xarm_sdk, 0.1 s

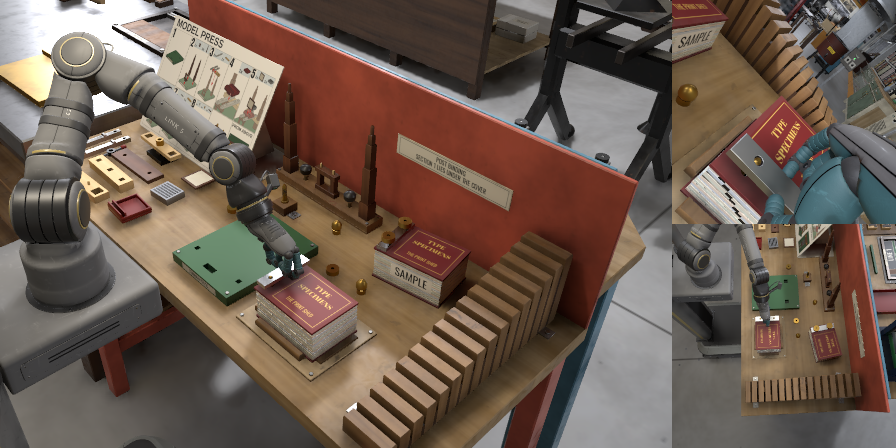R 343 -240 966, 2 -2 -100, 0 -100 2, 10, tips 14 24 90, 15 54 91, 5 38 53. Base. Camera -235 -948 1765, 56 57 -60, 72 -69 3
arm.set_servo_cartesian([343.3, -240.1, 966.2, 178.7, -0.9, 0.0])
arm.set_gripper_position(102)
arm.move_thumb(14.3, 23.6, 90.2)
arm.move_index(14.7, 54.1, 91.4)
arm.move_middle(5.3, 37.7, 53.1)
base.move(0.0, 0.0, 0.0)

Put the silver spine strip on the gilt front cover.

arm.set_servo_cartesian([343.0, -240.1, 957.5, 178.7, -0.9, 0.0])
arm.set_gripper_position(0)
arm.move_thumb(14.4, 29.1, 88.0)
arm.move_index(15.7, 48.5, 88.6)
arm.move_middle(5.3, 37.7, 53.0)
